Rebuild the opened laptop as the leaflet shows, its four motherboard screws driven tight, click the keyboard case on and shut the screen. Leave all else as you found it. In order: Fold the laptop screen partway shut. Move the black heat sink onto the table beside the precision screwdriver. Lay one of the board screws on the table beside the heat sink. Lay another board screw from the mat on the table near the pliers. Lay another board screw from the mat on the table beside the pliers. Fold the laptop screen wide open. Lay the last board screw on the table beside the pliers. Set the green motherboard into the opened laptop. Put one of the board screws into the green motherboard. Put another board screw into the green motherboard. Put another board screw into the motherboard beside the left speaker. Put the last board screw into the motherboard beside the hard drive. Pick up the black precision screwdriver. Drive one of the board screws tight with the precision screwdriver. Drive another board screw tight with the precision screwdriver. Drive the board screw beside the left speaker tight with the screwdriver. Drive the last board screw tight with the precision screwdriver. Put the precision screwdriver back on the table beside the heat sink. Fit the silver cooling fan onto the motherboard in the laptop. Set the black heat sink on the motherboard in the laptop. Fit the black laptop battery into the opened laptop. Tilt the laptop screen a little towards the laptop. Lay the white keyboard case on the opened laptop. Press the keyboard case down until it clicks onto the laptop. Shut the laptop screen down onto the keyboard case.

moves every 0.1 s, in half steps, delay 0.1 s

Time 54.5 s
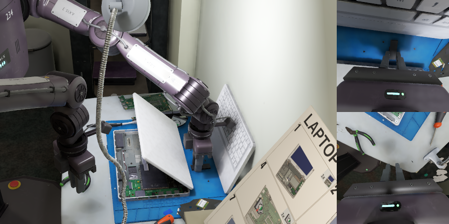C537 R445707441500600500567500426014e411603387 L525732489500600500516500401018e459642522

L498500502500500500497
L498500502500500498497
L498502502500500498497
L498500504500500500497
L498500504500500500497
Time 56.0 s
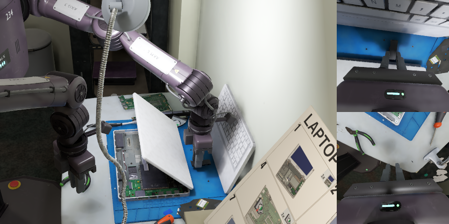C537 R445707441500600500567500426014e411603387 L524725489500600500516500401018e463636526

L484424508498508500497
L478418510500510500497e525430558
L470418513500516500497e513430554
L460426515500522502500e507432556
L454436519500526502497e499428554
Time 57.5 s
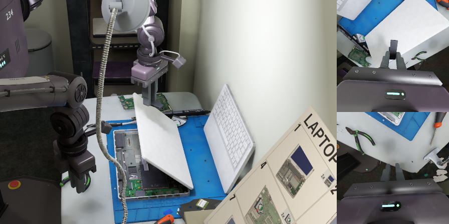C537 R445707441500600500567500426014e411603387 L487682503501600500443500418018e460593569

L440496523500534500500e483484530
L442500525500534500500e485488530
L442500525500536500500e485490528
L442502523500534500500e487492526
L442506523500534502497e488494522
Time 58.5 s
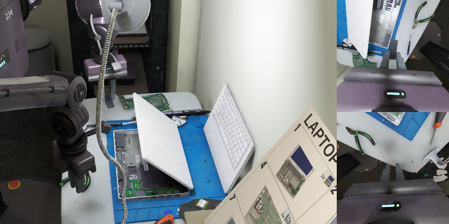C537 R445707441500600500567500426014e411603387 L456691514500600500406500466018e455592582

L470602513500518500500e531546475
L470604513498516500500e529550473
L472600511498516500500e528566481
L478586512500514500500e522572486
L482568510500510498497e516556492
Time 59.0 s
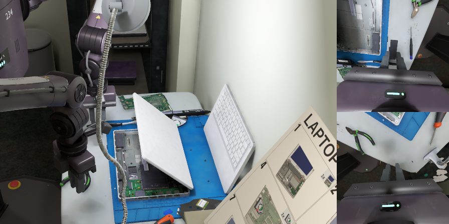C537 R445707441500600500567500426014e411603387 L448719517500600500402500483018e464607577

L486546506498506498500e508532490
L492530504498504500500
L496516504
L498504502
hold
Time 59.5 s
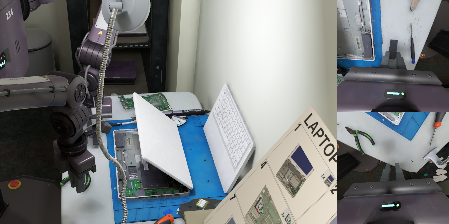C537 R445707441500600500567500426014e411603387 L446728518500600499401500487018e466617576

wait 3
L500506500
L500510500
L500516502
L500522502502500500500e504518492
L500522502e502530500
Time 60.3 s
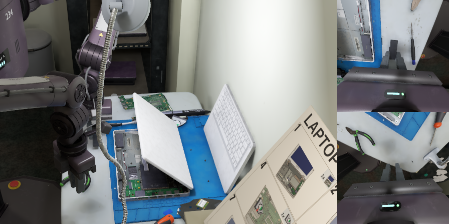C537 R445707441500600500567500426014e411603387 L446730518500600500401500487018e466618575

Re494496498 L500518500e502524502
L500510500e502510498
L500506502
hold
hold
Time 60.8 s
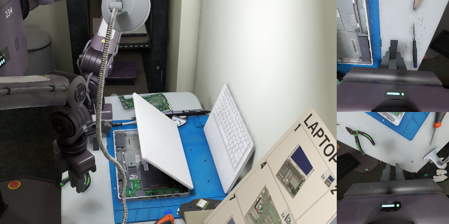C537 R445707441500600500567500426014e411602387 L446733518500600500401500487018e467623575

hold
L500504502500500500510
hold
hold
hold
hold
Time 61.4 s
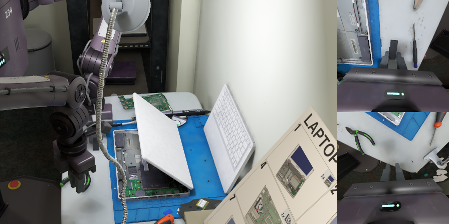C537 R445707441500600500567500426014e411602387 L446733518500600501401500487027e467623576

hold
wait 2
L498496502
L498488502500500498497
L500480502
L502472500
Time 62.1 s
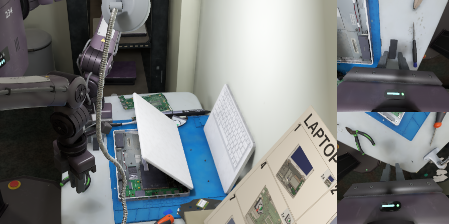C537 R445707441500600500567500426014e411602387 L446731518501600501401501487028e466622576

L506458500
L510442502500496502497
L516426498498494502500e486446518
L522414498500492500497
L526404499500492500500
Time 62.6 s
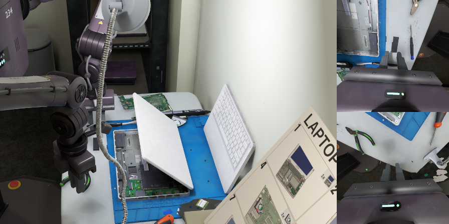C537 R445707441500600500567500426014e411602387 L448718517500600500401500485022e464613580

L528398499500490500497
L532400499500488500500e470430515
L538408497500488500500e468426505
L552426495500484500500e474444499
L566448493500478500500e482454488
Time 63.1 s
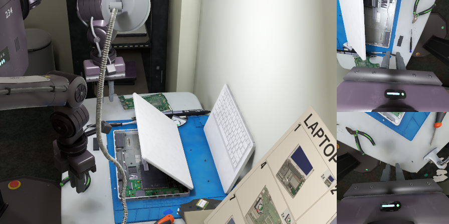C537 R445707441500600500567500426014e411602387 L457690516501600500403501475016e456596586

L582470492500474500500e494468476
L594490490500470500497e509490468
L600508488500466500500e519506462
L602522488500466500500e523514456
L600534490500468498500e525522452
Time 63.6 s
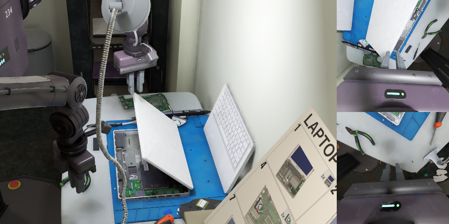C537 R445707441500600500567500426014e411602387 L480682514500600500413500450016e456591580

L596546490500468498500e527528449
L592556490498470498500e531544447
L588564490498472498500
L580574492500474498500
L570582491500476498500
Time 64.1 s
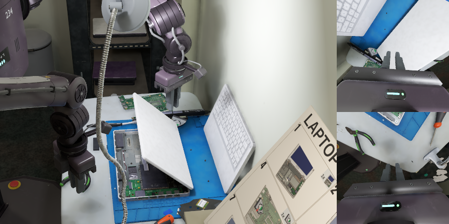C537 R445707441500600500567500426014e411602387 L510697510500600500434500425013e466604563

L554588493500482498500
L540590497500486498500
L524584498498492498500
L514572500498496498500
L508552500
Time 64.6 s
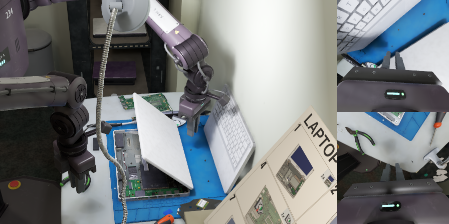C537 R445707441500600500567500426014e411602387 L522719509500600500445500416013e469621552

L502532500500498500500
L500516500
hold
hold
hold
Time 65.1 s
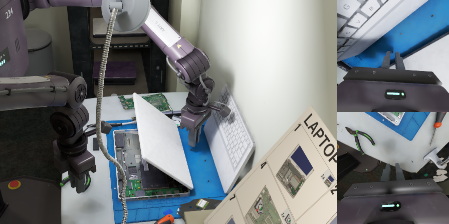C537 R445707441500600500567500426014e411602387 L523725509500600500446500416013e469624550

L500506502
L500514502
L498524502
L498528502
L498528502500500498500
L498524502
